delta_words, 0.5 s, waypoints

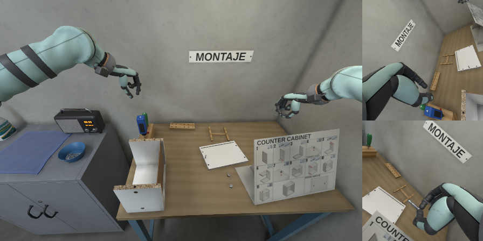R 375 314 431, -15 99 -1, -17 -1 98, 0, tips 15 30 91, 16 44 91, 5 37 54. L -168 236 456, 7 100 3, -64 7 -77, 6, tips 12 -26 105, 13 -53 105, 6 -37 62. Base. Head -1 38. Camera 688, 0 62 79, 100 0 0

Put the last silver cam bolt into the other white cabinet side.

R left 158 down 94 away 6 tipnear 3 cw 3 tipleft 23t500502498i501496498m500500500 L right 65 down 96 near 7 tipnear 9 ccw 29 tipright 10 open 3t500502500i500498500 B500500500
